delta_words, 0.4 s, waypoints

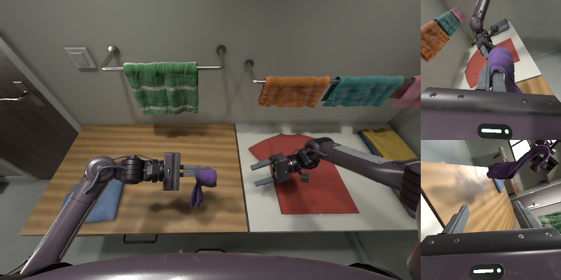R 178 614 301, -95 23 -23, -29 -90 32, 80. L -25 493 258, 97 20 10, -2 52 -85, 4. Base. Head 0 52. Camera 1553, 0 79 61, 100 0 0

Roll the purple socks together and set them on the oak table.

R left 10 down 10 near 3 tipnear 15 cw 3 L left 2 up 5 near 3 tipaway 1 cw 2 close 4 B500500500 E500500
